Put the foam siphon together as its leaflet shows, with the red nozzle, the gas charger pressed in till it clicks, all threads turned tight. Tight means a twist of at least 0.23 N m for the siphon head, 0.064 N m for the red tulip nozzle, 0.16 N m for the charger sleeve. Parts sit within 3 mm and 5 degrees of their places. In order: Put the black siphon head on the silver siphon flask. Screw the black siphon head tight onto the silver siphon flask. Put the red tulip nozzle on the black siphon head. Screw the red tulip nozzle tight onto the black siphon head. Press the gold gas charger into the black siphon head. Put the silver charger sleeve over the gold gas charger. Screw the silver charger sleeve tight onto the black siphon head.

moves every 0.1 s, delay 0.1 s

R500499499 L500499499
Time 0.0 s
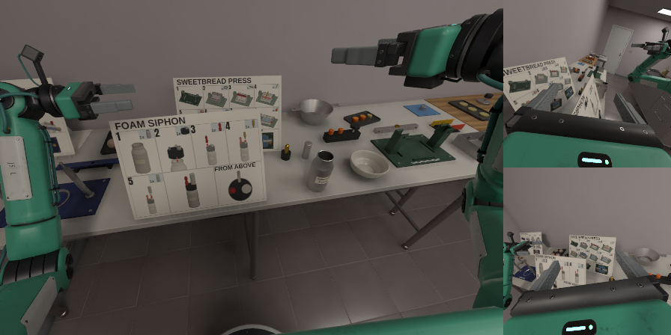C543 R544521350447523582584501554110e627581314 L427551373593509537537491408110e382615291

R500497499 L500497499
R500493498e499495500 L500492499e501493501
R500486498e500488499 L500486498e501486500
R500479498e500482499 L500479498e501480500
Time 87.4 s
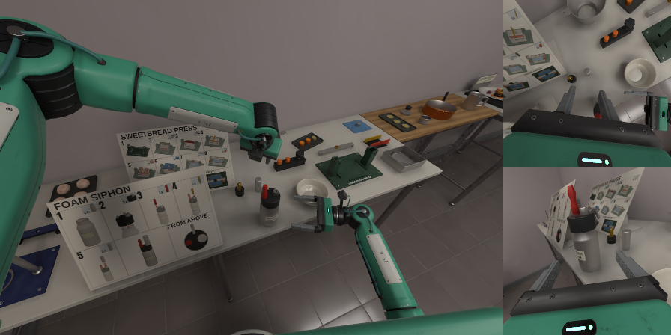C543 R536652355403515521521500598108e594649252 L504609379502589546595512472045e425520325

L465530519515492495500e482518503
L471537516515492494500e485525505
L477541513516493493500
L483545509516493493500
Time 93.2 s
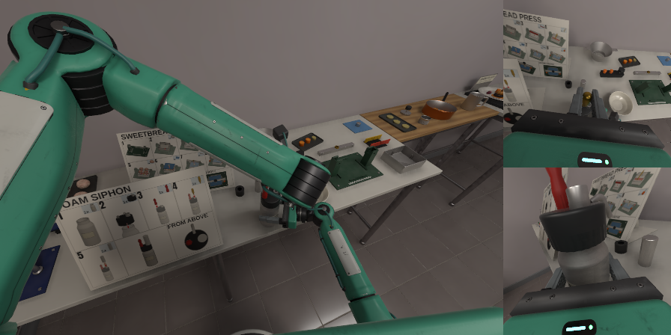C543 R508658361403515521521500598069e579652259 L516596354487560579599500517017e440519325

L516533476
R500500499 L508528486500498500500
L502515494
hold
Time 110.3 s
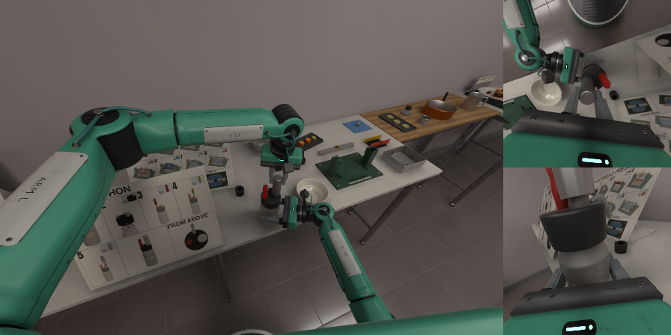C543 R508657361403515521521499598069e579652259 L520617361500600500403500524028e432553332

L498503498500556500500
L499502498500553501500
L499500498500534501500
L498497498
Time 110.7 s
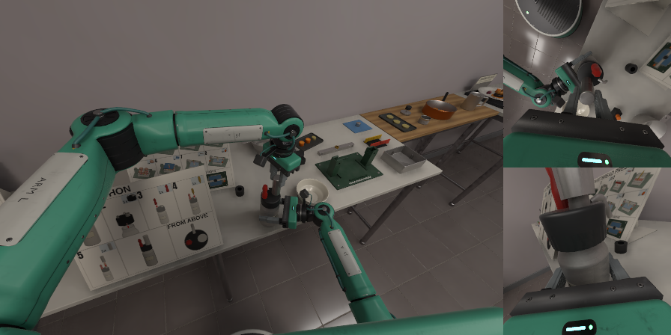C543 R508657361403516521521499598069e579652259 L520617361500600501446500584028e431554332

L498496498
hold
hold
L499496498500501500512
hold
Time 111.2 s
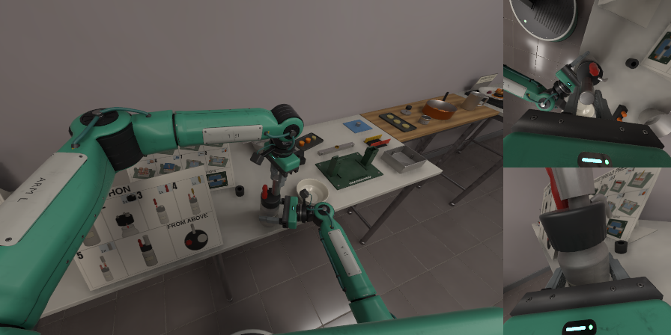C543 R508657361403516521521499598069e579652259 L520617361500600501450500587028e431554332

hold
hold
L499499499500488500500
L499500499500467500500e502496500
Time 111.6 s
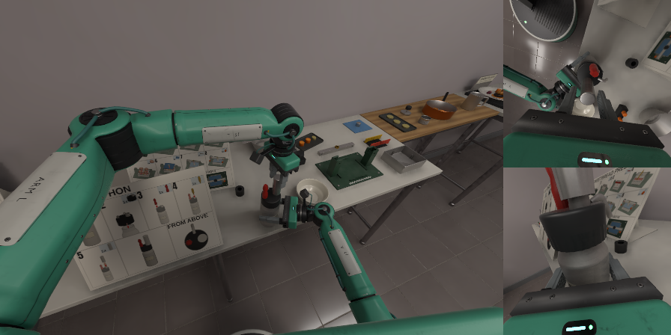C543 R508658361403516521521500598069e579652259 L520616361500600501451500587040e431553332

L499500499500452500500
L499499499500447500500
L499499499500446499500
L499500499500446499500
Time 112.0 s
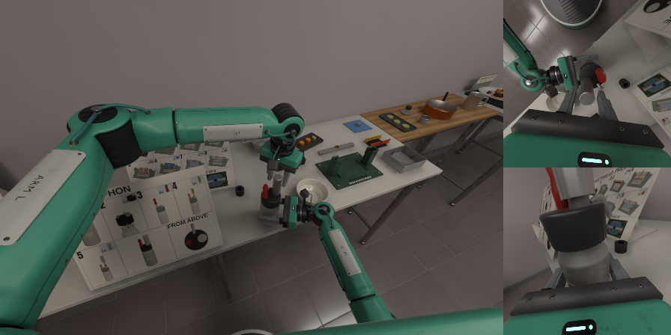C543 R508657361403515521521500598069e579652259 L520616361500600500410500544040e431552332

L499500499500446499500
L500500499500446499500
L500499499500445500500
L499499498500446500500
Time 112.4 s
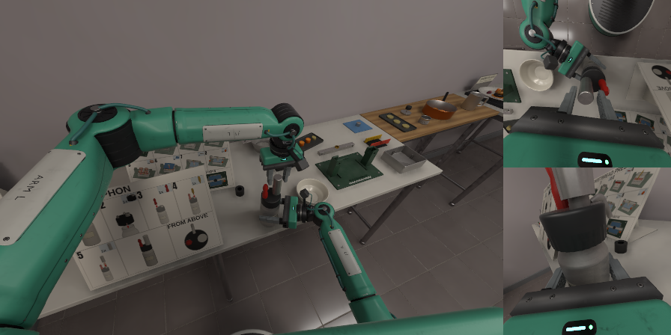C543 R508657361403516521521500598069e579652259 L520617361500600500406500467040e431551332

L499499499500446499500
L499500499500446499500
L499500499500446500500
L499499499500446500500
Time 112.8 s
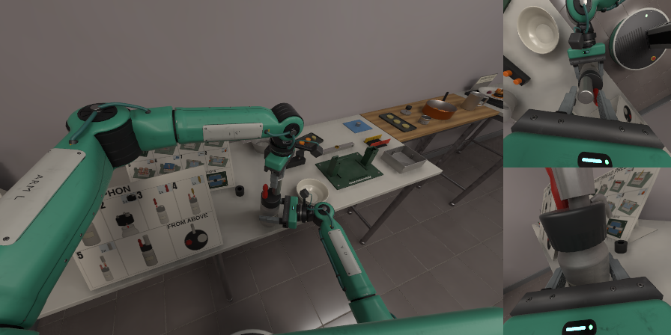C543 R508657361403516521521500598069e579652259 L520617361500600500458500409040e431551332

L499499499501446500500
L499499499501447499500
L500499499500446499500
L499499499500446500500
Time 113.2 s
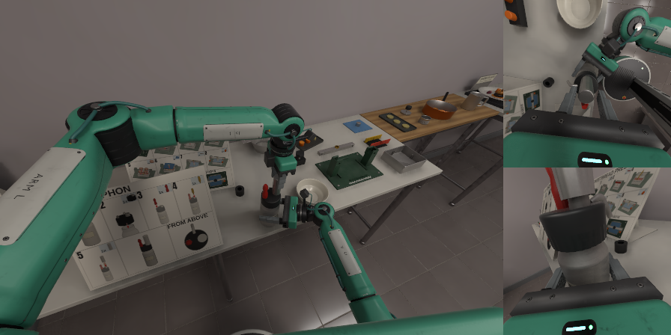C543 R508657361403515521521500598069e579652259 L520617361500600500535500406040e432550332

L499500499500445500500e503494500
L499500499500446500500
L499499499500446499500
L499500499500446500500
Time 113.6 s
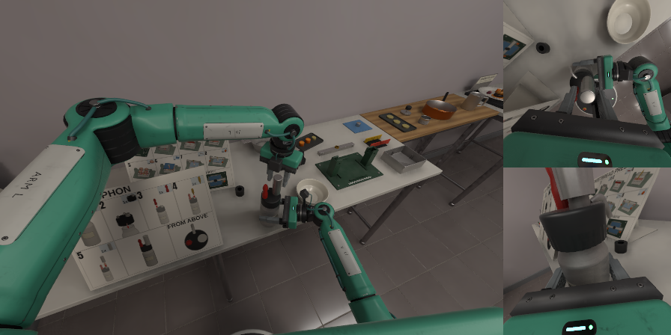C543 R508658361403515521521500598069e579652259 L520617361500600500591500459040e432548332

L499499499500446500500
L500499498500446500500
L499499499501446500500
L499500499501446500500
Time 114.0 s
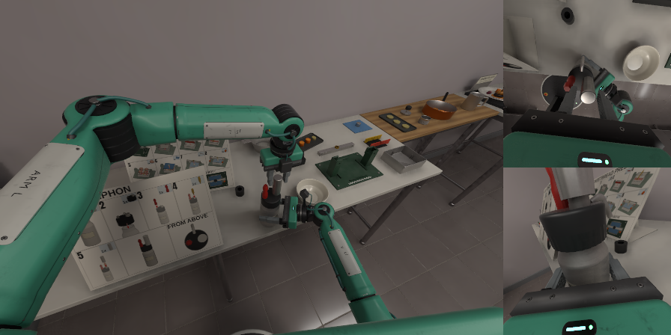C543 R508658361403516521521500598069e579652259 L520617361500600500593500536040e432547332

L499499499500458499500
L499499499500479499500
L499499499500494500500
hold
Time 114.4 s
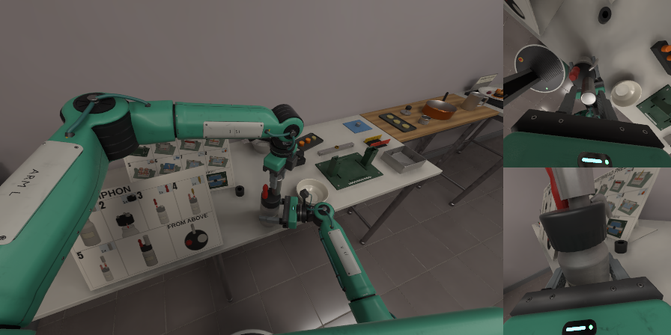C543 R508658361403516521521500598069e579652259 L520617361500600500558500581040e432546332

L499499499500500500477
hold
hold
hold
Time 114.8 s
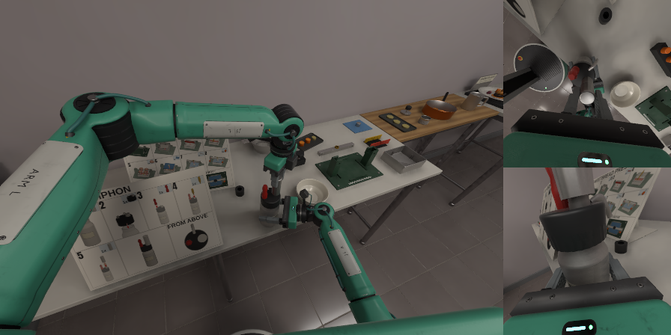C543 R508658361403516521521500598069e579652259 L520617361500600500557500582029e432546332

L499500498500512500500
L499500498500533500500
L499500498500549501500
L499500498500555501500
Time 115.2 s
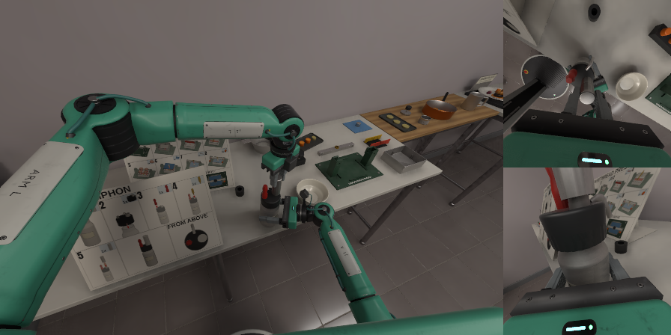C543 R508658361403515521521500598069e579652259 L520617361500600500579500561028e432547332

L498500499500555500500
L498500499500555500500
L499500498500554501500
L499500498500554501500
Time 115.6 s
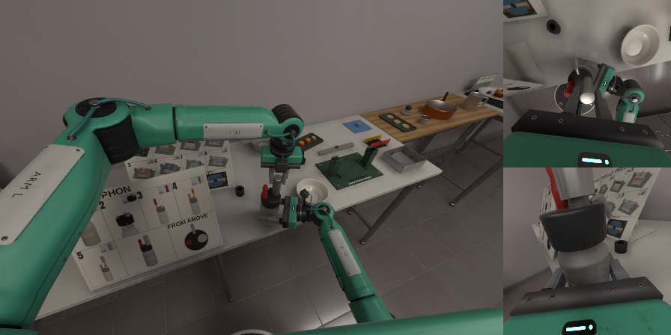C543 R508658361403515521521500598069e579652259 L520617361500600500599500486028e432548332

L499500498500554501500
L499500498500554500500
L499500498500554501500
L499500498500554501500
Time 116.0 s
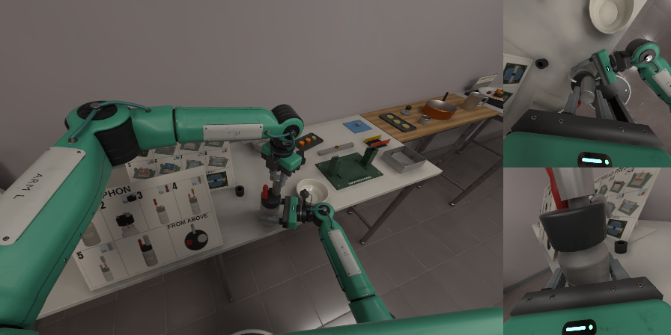C543 R508658361403515521521500598069e579652259 L520617361500600500559500419028e432550332

L499500498500554501500
L499500498500555501500
L499500498500555501500
L499500498500555501500
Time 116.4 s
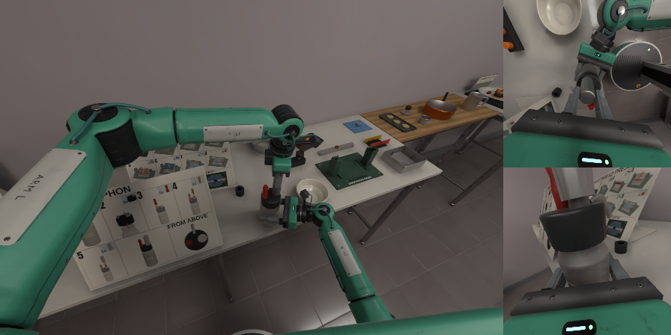C543 R508658361403515521521499598069e579652259 L520617361500600501484501401028e432551332

L499500498499554501500
L499500498499554501500
L499500498499554501500
L499500497499554501500
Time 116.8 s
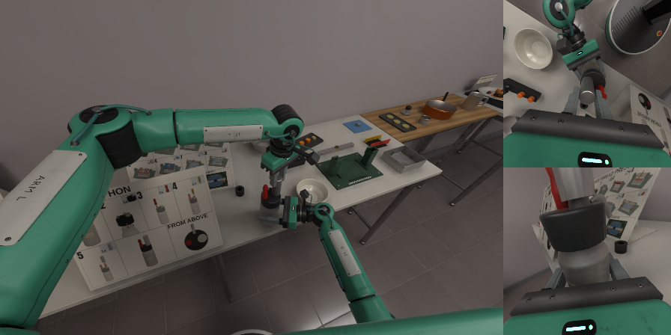C543 R508658361403515521521499598069e579652259 L520617361500600501418501442028e431552332

L499500497499554501500
L499500497500554501500
L499500498500554501500
L499500498499554501500
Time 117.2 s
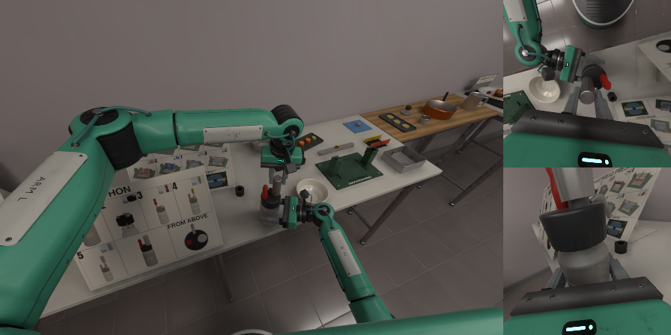C543 R508658361403515521521499598069e579652259 L520617361500600501401500517028e431553332

L499500498499554501500
L499500498500554501500
L498500498500543501500
L498500498500522501500
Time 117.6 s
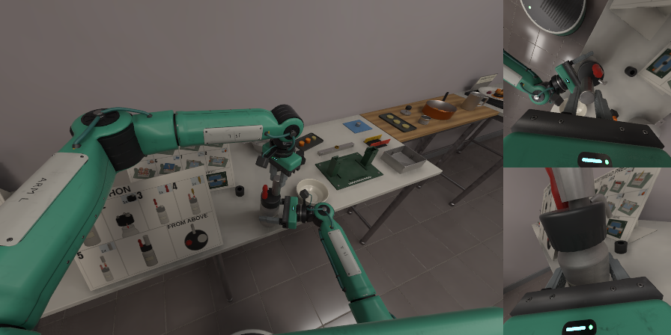C543 R508658361403515521521499598069e579652259 L520618361500600500442500581028e431554332

hold
hold
L499500498500500500512
hold
